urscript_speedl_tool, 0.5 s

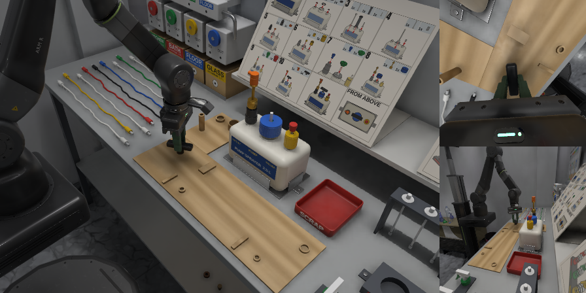R -106 669 801, 0 100 0, -27 0 -96, 21. Base. Camera 1510, 1 65 76, 100 -1 0

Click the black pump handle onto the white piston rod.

speedl(in_tool([0.121, 0.084, -0.162, 0.01, 0.00, 0.36]), a=5)
rq_move(220)
set_base([0.000, 0.000, 0.000])
